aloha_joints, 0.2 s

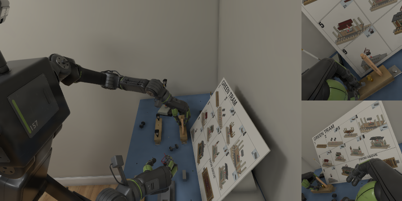R joints 39 46 -67 109 -141 12 -88, 462 -8 130, -5 94 -35, 100 5 0, 30, tips 15 24 124, 24 69 125, 6 69 126, -10 40 66, -21 39 59. L joints 28 52 -36 102 33 -63 40, 522 319 42, 3 1 -100, -100 -6 -3, 4, tips 15 -36 126, 24 -54 126, 7 -56 126, -10 -40 66, -21 -39 60. Torso joints 460. Base. Camera 571 -480 635, -20 85 -49, 98 14 -14
[0.481, 0.909, -0.633, 1.774, 0.578, -1.093, 0.695, 0.04, 0.015, -0.036, 0.126, 0.024, -0.054, 0.126, 0.007, -0.056, 0.126, -0.010, -0.040, 0.066, -0.021, -0.039, 0.060, 0.683, 0.807, -1.173, 1.895, -2.461, 0.201, -1.532, 0.31, 0.015, 0.024, 0.124, 0.024, 0.069, 0.125, 0.006, 0.069, 0.126, -0.010, 0.040, 0.066, -0.021, 0.039, 0.059, 0.460, 0.000, 0.000, 0.000]

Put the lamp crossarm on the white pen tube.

[0.478, 0.911, -0.632, 1.775, 0.577, -1.091, 0.696, 0.00, 0.016, -0.048, 0.122, 0.023, -0.051, 0.124, 0.006, -0.054, 0.124, -0.010, -0.040, 0.063, -0.021, -0.039, 0.057, 0.683, 0.807, -1.173, 1.895, -2.461, 0.202, -1.532, 0.32, 0.015, 0.024, 0.124, 0.024, 0.069, 0.125, 0.006, 0.069, 0.126, -0.010, 0.040, 0.065, -0.021, 0.039, 0.059, 0.460, 0.000, 0.000, 0.000]
